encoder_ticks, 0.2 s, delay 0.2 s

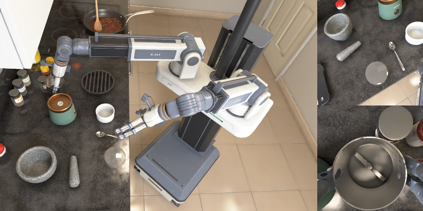R joints 38 93 144 -1 -74 92, 552 -572 84, 25 -21 -95, -65 -76 0, 79, tips 0 -50 146, 12 47 147, -12 47 146. L joints -13 110 25 33 -76 22, 550 -75 272, 37 -62 -69, -93 -24 -29, 126, tips 0 75 145, 12 -74 147, -12 -74 147. Torso joints 687. Camera 935 250 1033, -54 -31 -78, -64 76 14
2486,3106,144,2042,1205,3092,79,0,-50,146,12,47,147,-12,47,146,1903,3302,25,2420,1178,2301,126,0,75,145,12,-74,147,-12,-74,147,687

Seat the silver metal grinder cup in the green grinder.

2479,3209,132,2075,1101,2992,64,0,-11,138,12,17,142,-12,16,142,1903,3302,25,2420,1178,2301,126,0,75,145,12,-74,147,-12,-74,147,687
